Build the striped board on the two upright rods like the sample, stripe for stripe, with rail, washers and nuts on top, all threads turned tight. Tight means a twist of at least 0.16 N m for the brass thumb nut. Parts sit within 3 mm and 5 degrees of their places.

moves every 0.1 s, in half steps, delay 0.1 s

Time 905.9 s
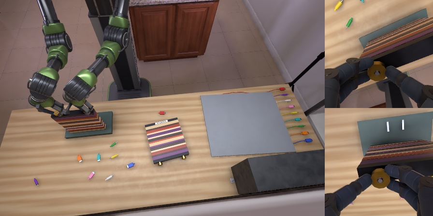C562 R368703349500600500600500509017t500483643i512517646m488517646e367668433 L403703354500600500407500537017t500517643i512484645m488482646e444657430

R501498503500490500500t500499500i500501500m500501500 L503498503500490500500t500501500i500499500m500499500
R501498503500480500500t500498500i500502500m500502500 L503498503500480500500t500501500i500498500m500498500
R502498501498464499500 L501498503500464500500i500499500m500499500
R502498501498430499500 L501498503500430500500
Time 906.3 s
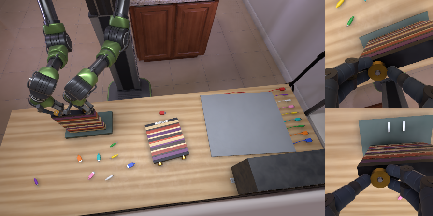C562 R368702349500600501599499517022t500480644i512519646m488519646e367669434 L403702354500600500405500530022t500520644i512482646m488480646e444657430

R501498503498396499500 L502498501498396499500
R501498503500374500500i500499499 L501498503498374499500
R501498503497366501500t500501499i500498499 L501498503498366499500
R501498503497364501500i500499500 L501498503500364500500
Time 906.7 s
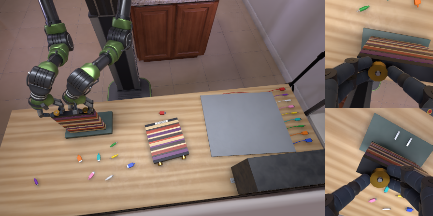C562 R369703349501600501571498570023t500479644i512520646m488519646e365674440 L403703353501600501404501471022t500520644i512482646m488480646e446665438

R501498503496374501500t500502499 L502498501499374502500t500498499
R500498500496414501500 L500498500497414501500
Rt500502500
Lt500498500
